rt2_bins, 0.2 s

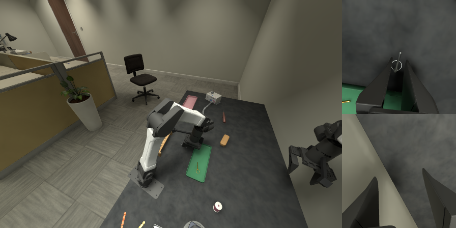R 399 -296 127, -2 3 -100, -1 100 3, 75. L 354 233 25, -2 17 -99, 98 20 1, 22. Camera -88 46 657, 65 42 -63, 54 -84 0

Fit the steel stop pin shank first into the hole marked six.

0 128 128 128 128 128 128 0 128 128 128 128 128 128 182
